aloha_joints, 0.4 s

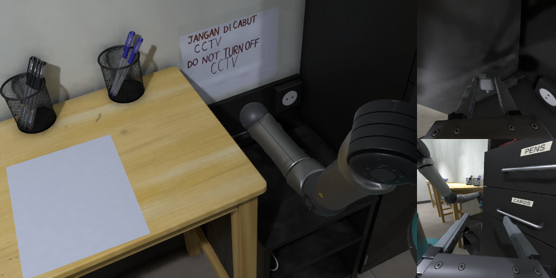R joints 23 36 -12 81 -56 88 -79, 403 -119 306, -2 100 -7, 100 1 -4, 80. L joints 19 11 46 74 20 -87 -106, 411 403 47, 41 -21 -89, 81 53 25, 37. Torso joints 11. Camera -511 228 994, 67 28 -69, 33 -94 -6
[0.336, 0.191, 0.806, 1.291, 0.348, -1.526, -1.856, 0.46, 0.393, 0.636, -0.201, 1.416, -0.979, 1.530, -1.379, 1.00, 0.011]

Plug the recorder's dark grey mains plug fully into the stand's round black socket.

[0.459, 0.231, 0.496, 1.196, 0.011, -1.635, -1.681, 0.34, 0.393, 0.636, -0.201, 1.416, -0.979, 1.530, -1.379, 1.00, 0.011]
